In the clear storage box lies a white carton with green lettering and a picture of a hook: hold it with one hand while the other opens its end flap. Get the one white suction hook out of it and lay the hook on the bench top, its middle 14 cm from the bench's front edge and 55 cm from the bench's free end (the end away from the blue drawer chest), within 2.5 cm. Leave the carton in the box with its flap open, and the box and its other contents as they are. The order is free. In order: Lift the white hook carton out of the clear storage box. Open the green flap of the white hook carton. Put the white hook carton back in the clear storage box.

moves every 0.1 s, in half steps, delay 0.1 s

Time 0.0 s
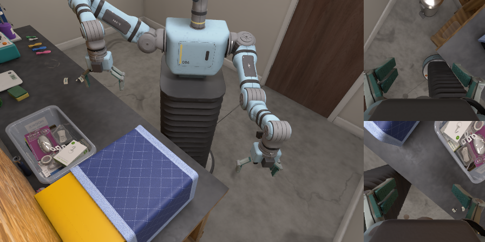C546 R432647435500600500400500499120e409584490 L578682364500600500400500498120e577643421

hold
R500496500 L500496500
R500486500e500486500 L500486500e500486500
R500474500e498474500 L500472500e500472500
R500460502e500462500 L500460500e500460500
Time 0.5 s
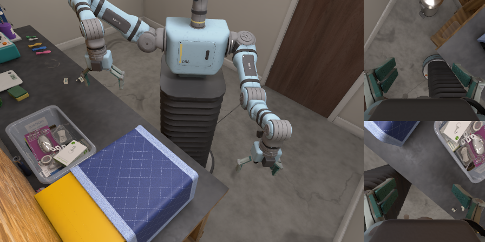C546 R432645434500600500400500499120e409582490 L578680364500600500400500498120e577642421

R500450502e504452502 L500452502e500456500
R502448500e506448501 L500448502e500452498
R502456500e502454500 L500454500e500454500
R500458500e498460500 L500458500e500458500
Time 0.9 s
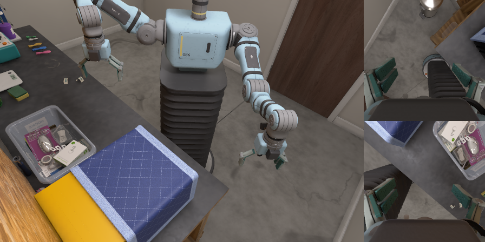C546 R432634435500600500400500499120e410572490 L578669364500600500400500498120e577633421

R500460500e498460500 L500460500e500460500
R500458500e500458500 L500460500e500460500
R500458500e500458500 L500460500e500458500
R500460500e498460500 L502460502e500460500
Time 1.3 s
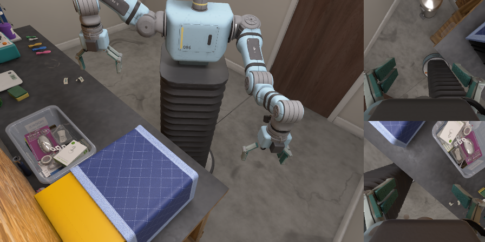C546 R432625435500600500400500499120e410563490 L578660364500600500400500498120e577624421

R500462500e498462498 L502460502e500460500
R500462500e498462500 L500462500e500460500
R500460500e500462500 L500462500e500460500
R500462500e498462500 L500462500e500462500
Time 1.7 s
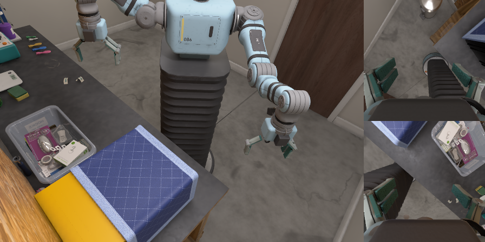C546 R432616435500600500400500499120e410555490 L578652364500600500400500498120e577615421

R500466500e496466498 L500466500e500464502
R500476502e492474497 L500476500e500470502
R502488502e494488497
R502498500 L500498500
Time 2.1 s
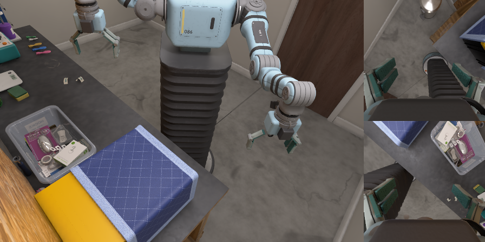C546 R432610435500600500400500499120e409548490 L578645364500600500400500498120e577607421

hold
hold
hold
R503502492501518492468
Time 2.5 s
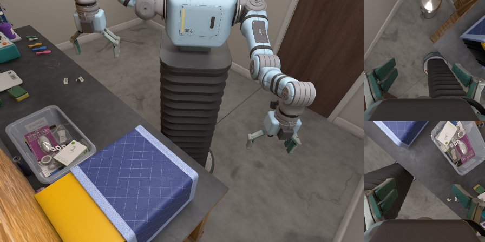C546 R432610434500600500400500499120e409547490 L578646364500600500400500498120e577607421

R506506479503538484500
R509512469504554478500
R511514463504564476500
R512516457507572471500
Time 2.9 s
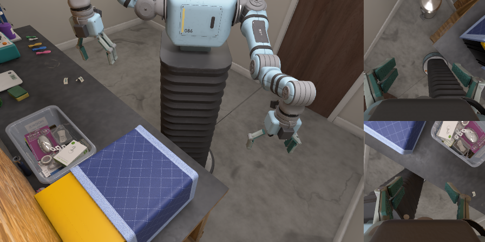C546 R434612430513599501405512529088e408548487 L578646364500600500400500498120e577607421

R514518451511580465500
R515518448513584463500
R515516448515584465500
R515516448517584462500
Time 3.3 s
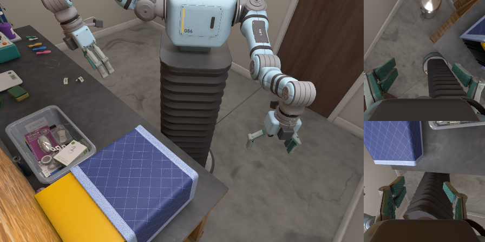C546 R437617418539592495449526582088e406554480 L578646364500600500400500498120e577607421

R513516447519584460500
R511516447519580460500
R509516443520580458500
R507516443520578456500
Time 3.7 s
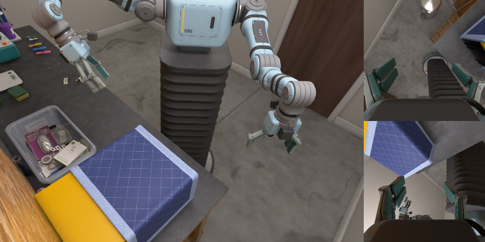C546 R440621407557580480512516598088e403561477 L578646364500600500400500498120e577607421

R505516439522580452500
R501516442522578450500
R495520440520578450500
R487522443518576450500
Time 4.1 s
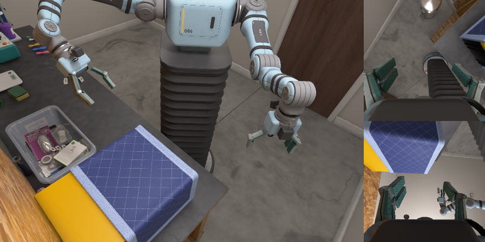C546 R440624396565565460559490580088e401567476 L578646364500600500400500498120e577607421

R481524443515578446500
R471528448511580447500
R462534453509580449500e485596535
R460532461504570457500e493578529
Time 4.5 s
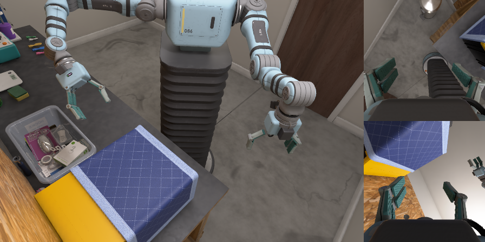C546 R435630385555548432582454534088e398580480 L578646364500600500400500498120e577607421

R461528471499560466500e499542514
R464524481498552474500
R465528491502546482500
R468522497501540484500e500498500
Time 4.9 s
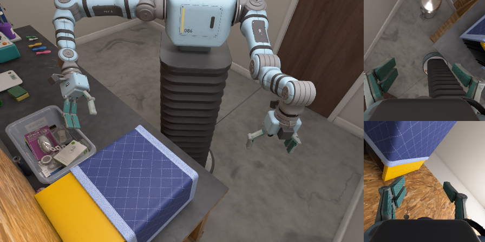C546 R427637380533538414575434500088e397591484 L578645364500600500400500498120e577607421

R470518501499534486500e500496498
R468512503499534484500e501522508
R455524508504550476500e506564528
R439540516507568461500e515596535
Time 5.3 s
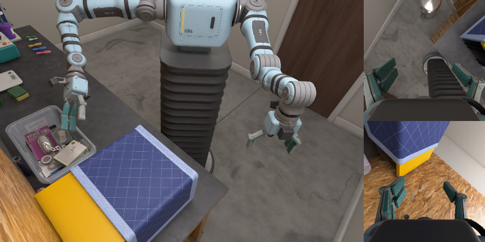C546 R419640380513535407564425481088e397594485 L578646364500600500400500498120e577607421

R440556525511574449500e523600528
R448556529511572441500
R457554530510572435500
R466554529510570433500
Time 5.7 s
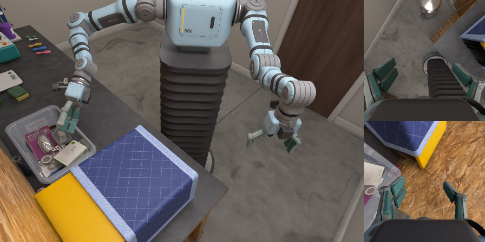C546 R406653385477547415503413451088e402616491 L578645364500600500400500498120e577607421

R476554526508568431500
R482552526506568429500
R486550525504570431500
R488548523504570433500
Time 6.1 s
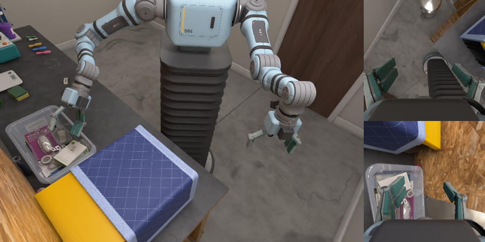C546 R402663390468564430445427460088e406623490 L578646364500600500400500498120e577607421

R492548521504572435500
R494546521506572437500
R496540518507570443500
R497536514507566449500
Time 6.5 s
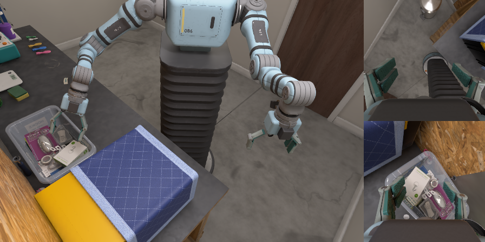C546 R400675395472583452405471505088e411631482 L578645364500600500400500498120e577607421

R499532512508558457500
R499528510509550463500
R501522510508542473500
R501514508506530481500
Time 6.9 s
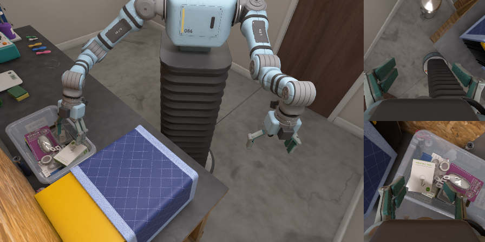C546 R399681397480592466408494538088e413633477 L578646364500600500400500498120e577607421

R500508504503518488500
R500502502502508496500
hold
R500500500
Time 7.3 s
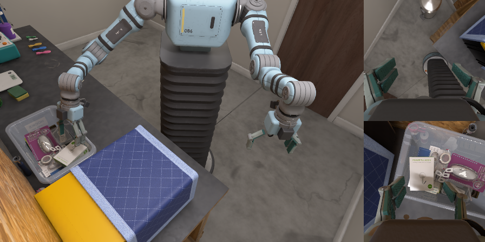C546 R400682398483594470413500549088e415633475 L578645364500600500400500498120e577607421

hold
hold
R499516492
R501532484
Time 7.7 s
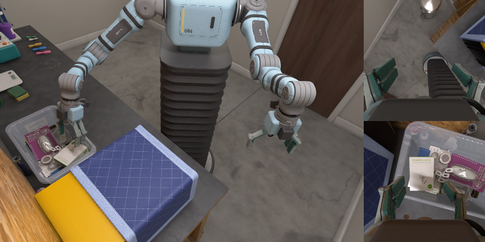C546 R399683398483594470413500549088e415634474 L578645364500600500400500498120e577607421

R500542482
R501540486
R501540492
R502540498
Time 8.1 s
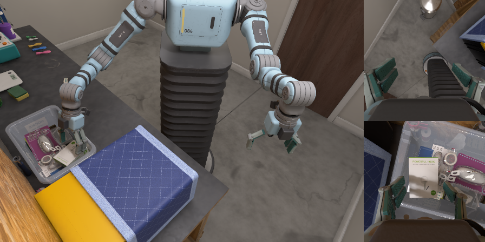C546 R399691394483594471413500549088e420638470 L578646364500600500400500498120e577607421

R502538500
R502532502
R500520502
hold
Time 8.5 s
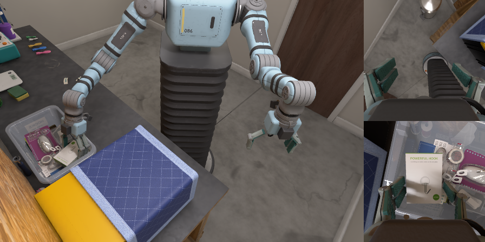C546 R400699394483594470413500549088e424641469 L578645364500600500400500498120e577607421

hold
R502500498500498500483 L500500500
hold
hold
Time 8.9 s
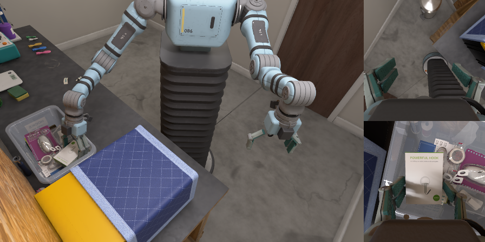C546 R400699394483594470412500548076e424641469 L578645364500600500400500498120e577607421

hold
hold
hold
R500500502500500500495
hold
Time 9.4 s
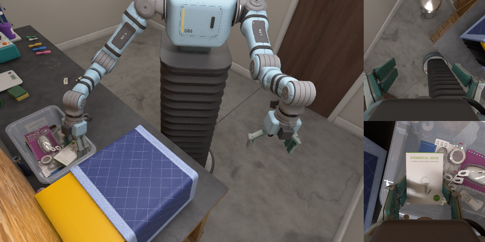C546 R400699394483594470412500548074e424641469 L578645364500600500400500498120e577607421

hold
hold
hold
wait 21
R500480500 L496500498498502502460
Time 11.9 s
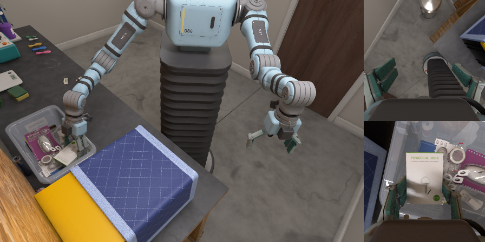C546 R400699394484594470412500548074e424641470 L578645364500600500400500498120e577607421

R500456500 L490500497496502504460
R500438500 L486500495497502506460
R500430498500498498500 L484500495497504508460
R501424490496490496500 L479500494495506510460
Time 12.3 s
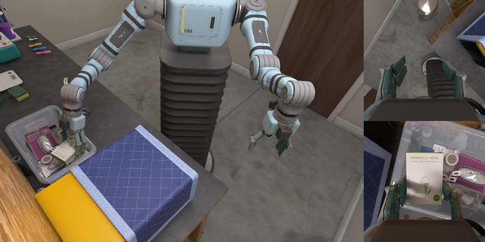C546 R400690394483594470412500548074e421639471 L576646363497600498400497500074e577607421

R504420480489478493500 L477500492495506512500
R514424477487470493500 L473500490493504515500
R524428476487466493500 L469498491493506515500
R534438479487464493500 L469498493493506515500
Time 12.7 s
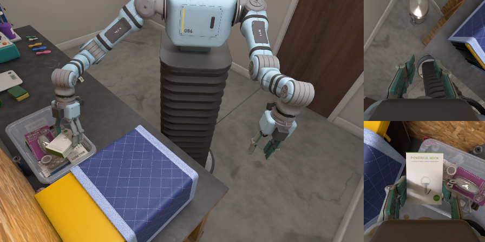C546 R403672390494591460405507530074e413629472 L569645361486599494401486505045e577608422

R542444480487464493500 L469496493493506515500
R549450482487464493500 L469496493491506517500
R553456483487466493500 L467494495493506517500
R557464485488466495500 L468494497493506517500
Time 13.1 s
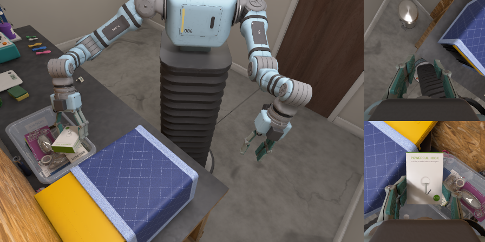C546 R411662386507588453401512507074e410626471 L563645360476597490403477510045e576609422

R561468484488464495500 L468492497493506517500
R561474484486464495500 L468494497493506517500
R563478486486464497500 L466492499493506517500
R563482488486464497500 L466490501493506515500
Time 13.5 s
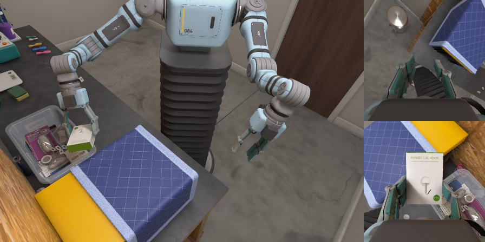C546 R425656383523583449403513478074e412627470 L555643359464592487407466516045e576612423

R565482488484464497500 L466490503495506516500
R565484488484466495500 L466492505495506516500
R565488490484466497500 L466490507495506516500
R565490490484468497500 L467490509495506516500
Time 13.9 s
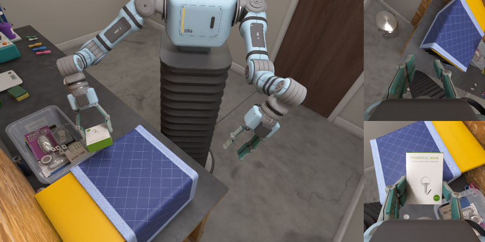C546 R437653381536577448411511455074e414630468 L549641360455588485412458521045e575614423

R563490490482468498500 L467490509495506516500
R563492490480468498500 L465488511495508516500
R564494492480468500500 L465488515497508516500
R564494494480468500500 L467488517497508516500
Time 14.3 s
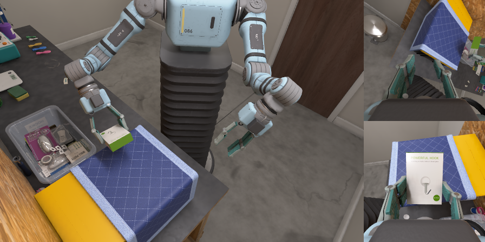C546 R451652379549570448425504434074e420634465 L541639362444581484418449527045e574617425

R562494494480470498500 L467488517497508516500
R562496494480470498500 L468490521497508516500
R560496495480470498500 L468490523497508514500
R560496497478472500500 L468490527497510516500
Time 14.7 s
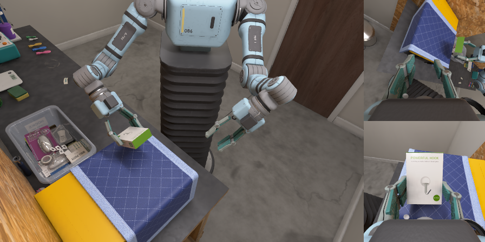C546 R464651378561562451442494419074e427639461 L534637366435574485426441532045e573621427

R560498497476472500500 L468490529497510516500
R558498499476472498500 L471490531497510514500
R556498499478474498500 L469492533497510514500
R556500501476474498500 L469494535499510516500
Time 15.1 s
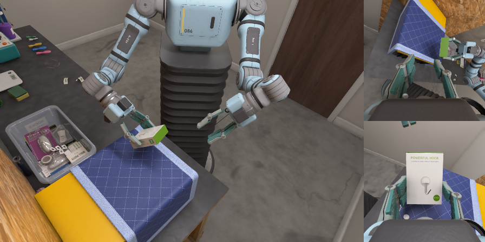C546 R477651377572553455460479411074e435644458 L527634372426567488435435539045e571626430

R554500501476474498500 L469496535499510516500
R548500502478476498500 L473500531499508514500
R544502502478480498500 L474502526497506512500
R532500503484486499500 L477504516499504510500
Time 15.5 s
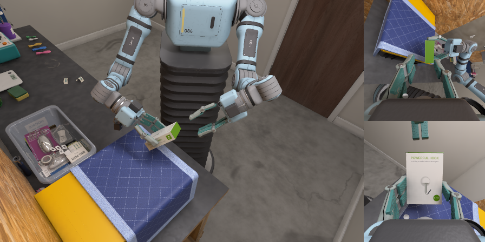C546 R489651377580545461476463410074e442646456 L521634378419558491444429543045e568632434

R518500504490490499500 L483506508499502508500
R508500501 L490506503
hold
hold
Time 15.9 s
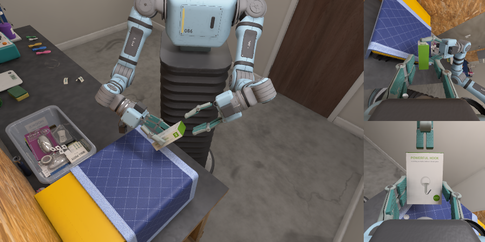C546 R492651377583541463481457411074e446648456 L517635380417554491448427545045e567635436

hold
R502500502 L484512499500502500497
L468524497
L464528497500502500500
L468524497
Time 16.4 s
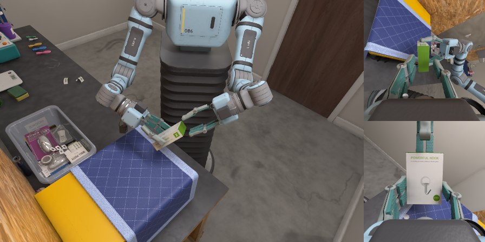C546 R493651378583542462481458411074e446648456 L514638379416554492449427546042e564635437

L480514498
hold
hold
L502500502500500500485
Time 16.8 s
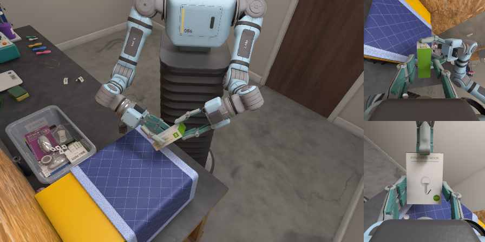C546 R492651377583541463481458411074e446648456 L510641379416554493449427546042e561635437

hold
hold
hold
hold
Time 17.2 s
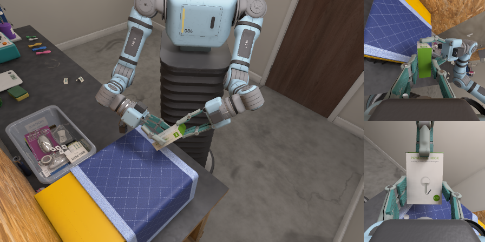C546 R493651378583542463481458411074e446648456 L510641379416554493449427546030e561635438

L506494501
L512490501500500500497
R498500500 L516488503
L516486503498500500506
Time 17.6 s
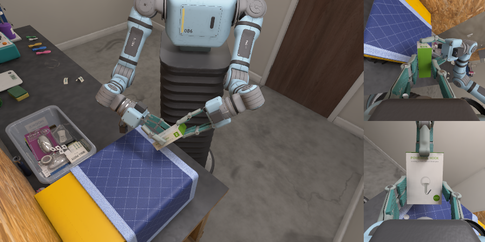C546 R493651378583541463481457411074e446648456 L511640379417555493449427546030e562635437

L514488503
R496502500500500502500 L512490501500500500518
hold
hold
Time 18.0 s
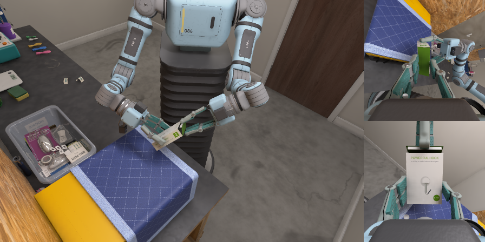C546 R492651378583541463481457411074e446648456 L513638380417555492448428546028e563635437

hold
L498500500500502502500
L490508499503506512500
L484516497504512524500
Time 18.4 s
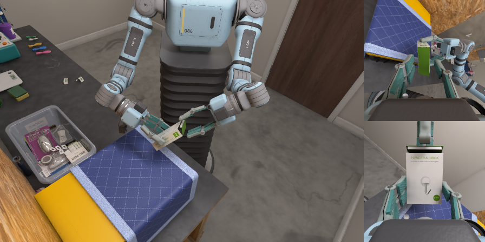C546 R492651377583542463482457412074e446648456 L513638379416554493449427546048e564634437

L482520496506514528500
L484520495506512528500
L490512497504506518500
hold
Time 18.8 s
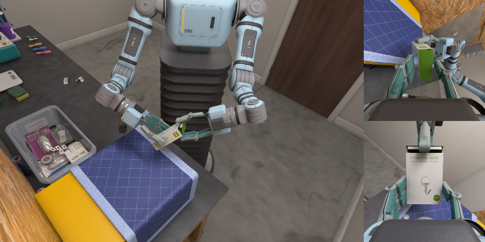C546 R492651378583542463482457412074e446648456 L509642379408538504468417547048e566633435

hold
hold
L508506497500498498500
L516510495
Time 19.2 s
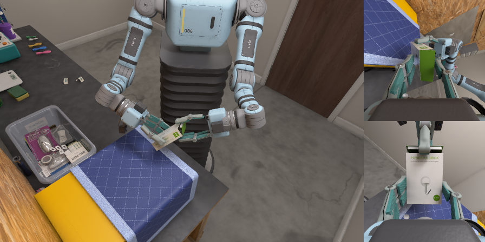C546 R492651378583542463482457412074e446648456 L509642378407535504470417547048e567633435

L518506494498498500500
L516500497
L516496499
R500498502 L520496500
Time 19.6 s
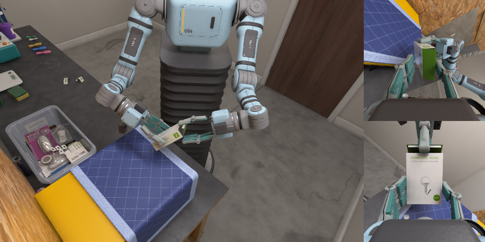C546 R493651377583542463482457411074e446648455 L512643377407536503470417547048e569634435

L522498498
L522500496
L520502494
L517506492
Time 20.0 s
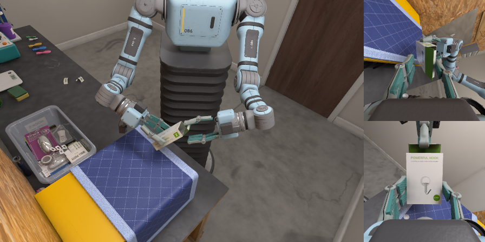C546 R492651378583541463482457412074e446648456 L516643377407536503470417547048e572633435

L515510493
L513512493
L510508495
L504500498500498498500
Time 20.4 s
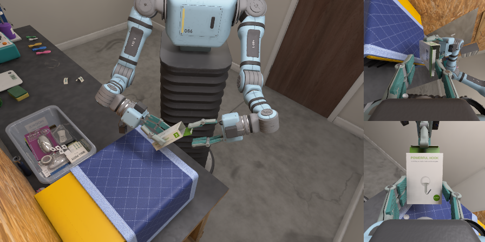C546 R493651377583542463482457411074e446648456 L520645375407535503470417547048e574632433

L501484506499494488500
L501468514496490478500
L510456519494488474500
L516456519494488474500
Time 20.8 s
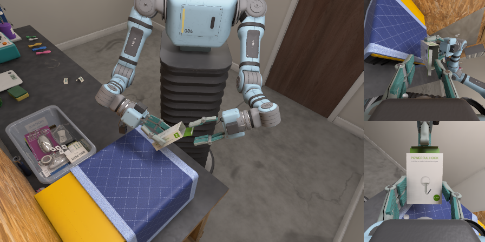C546 R493651377583542463482457411074e446648455 L521641377411546497458422546048e573635436

L513470513496492482500
L505486506499498492500
hold
hold
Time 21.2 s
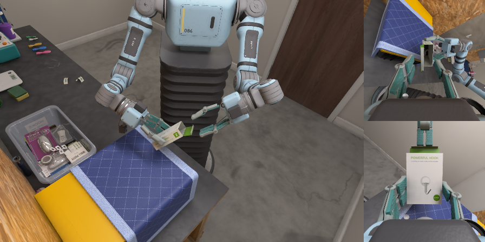C546 R492651378583542463482457412074e446648456 L523635379417555491447428546048e571634436

hold
hold
hold
hold
R481498514500494504500 L520494496
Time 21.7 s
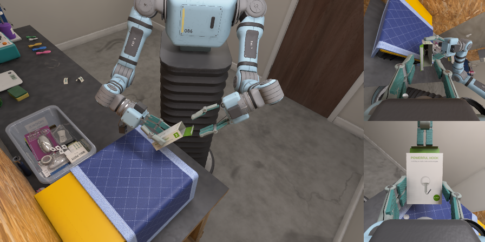C546 R493651378583542463482457411074e446648456 L523635379417555491448428546048e571634435

R458498528503488508500 L541488492
R438500546503482510500 L551484491
R425502557505480514500 L549482492
R419504563507478515500 L544484494
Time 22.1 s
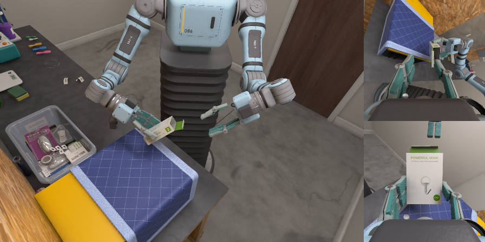C546 R483651384583547471492458410074e438645457 L532633377417555492448428546048e577633434

R418508568509478515500 L538486497
R418512570509480515500 L524490498
R420516569511482515500
R420522571515484515500
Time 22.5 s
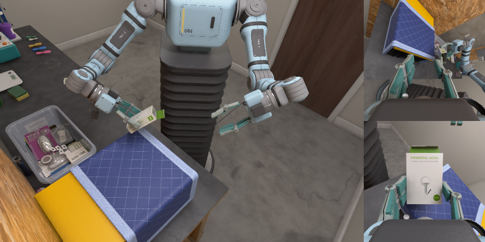C546 R463653400580559486511464407074e420636466 L538630377417555492448428546048e584630433

R422526571518486516500
R424532571518490518500
R426538569518492520500
R426546565518496520500
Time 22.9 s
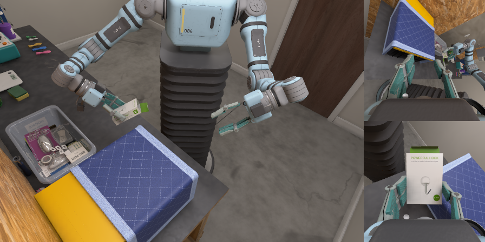C546 R446660415572569499521477405074e410628475 L538630376417555492448428546048e584630433

R427552559518498522500
R430560552516502525500
R432568544514506527500
R435576538512508527500
